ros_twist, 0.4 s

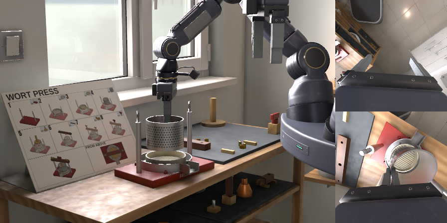R 513 -195 157, 0 -1 -100, 27 96 -1, 3. L 393 423 406, 0 0 -100, 0 100 0, 110. Base. Camera 708 1429 490, -12 -98 -18, -99 12 -1

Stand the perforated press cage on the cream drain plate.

right_twist: {linear: {x: -0.002, y: -0.002, z: -0.040}, angular: {x: 0.00, y: 0.00, z: 0.00}}
right_gripper: {position: 0.000}
left_twist: {linear: {x: 0.000, y: 0.000, z: 0.000}, angular: {x: 0.00, y: 0.00, z: 0.00}}
left_gripper: {position: 0.110}
cmd_vel: {linear: {x: 0.000, y: 0.000}, angular: {z: 0.000}}
